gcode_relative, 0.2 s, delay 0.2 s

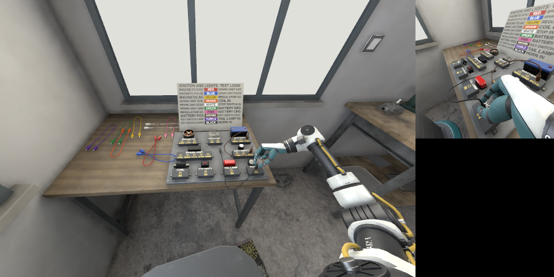R 434 -351 78, -33 61 -72, 86 51 4, 1, tips 15 34 124, 16 58 126, 7 43 74, -10 40 66, -22 39 60. Base. Camera 112 -11 594, 71 -20 -68, -25 -97 3

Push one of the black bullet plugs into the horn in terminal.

G91 G1 X0.0 Y-0.1 Z-3.2 A0.0 B0.0 C0.0 S0.0
M100 (thumb) 1.6 12.0 -5.5
M100 (index) 2.4 -12.5 -5.8
M100 (middle) 0.5 -0.4 -1.8
M100 (ring) 0.1 0.1 -2.3
M100 (little) 0.3 0.0 -1.7
